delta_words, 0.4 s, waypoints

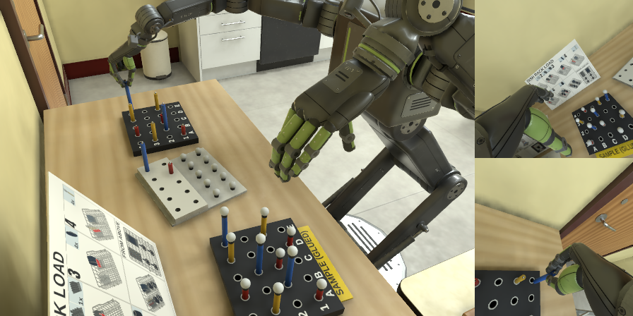R -355 541 1090, 1 100 0, -99 1 13, 4, tips 15 37 124, 24 53 126, 7 58 125, -10 42 61, -21 40 55. L 109 318 420, 0 100 0, 93 0 38, 96, tips 15 12 123, 21 -106 124, 4 -106 125, -13 -107 122, -28 -104 102. Base. Camera 678, 0 61 79, 100 0 0

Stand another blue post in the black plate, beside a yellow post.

R down 3 near 1 tipaway 0 close 4t501505499i499498499m500497499r500500500l500500500 L right 0 B500500500
